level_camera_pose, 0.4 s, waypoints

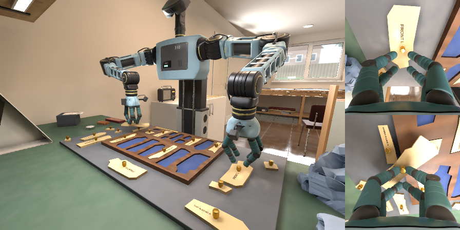R -207 197 794, -1 100 1, 64 1 -77, 7, tips 18 -11 131, 19 13 131, -19 6 128, -19 -5 128. L 209 221 438, 11 98 14, -78 0 62, 20, tips 19 18 131, 19 -18 131, -19 -18 131, -19 18 131. Base. Camera 281, 0 20 98, 100 0 0
R448549449499600501564501423007t500500500i500500500m500500500r500500500 L552555360511598514422500562020t500500500i500500500m500500500r500500500 B500500500

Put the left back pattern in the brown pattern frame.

R455549433500600501487501401000t500510496i500483493m500492496r500508496 Lt500499500
